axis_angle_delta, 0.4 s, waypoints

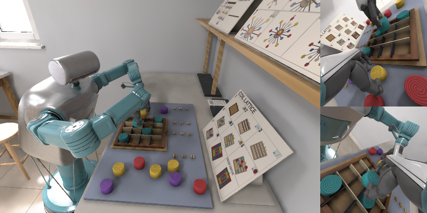R 506 -46 93, 0 0 -100, -28 96 0, 25, tips 17 19 107, 16 74 108, 6 45 63. L 506 132 49, 0 0 -100, -73 68 0, 32, tips 15 -14 109, 15 -80 110, 6 -44 74. Base. Camera 690 -771 616, -8 86 -51, 100 10 1

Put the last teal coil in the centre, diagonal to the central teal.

right position: -0.5 3.3 -1.1; rotation: 0.93 -0.33 -0.14 0.5; gripper: 1.0; thumb: 0.0 0.4 -0.1; index: 0.1 -0.4 -0.1
left position: 0.0 0.0 0.0; rotation: -0.72 -0.67 -0.17 0.1; gripper: 3.3; thumb: 0.0 0.0 0.0; index: 0.0 0.0 0.0; middle: 0.0 0.0 0.0
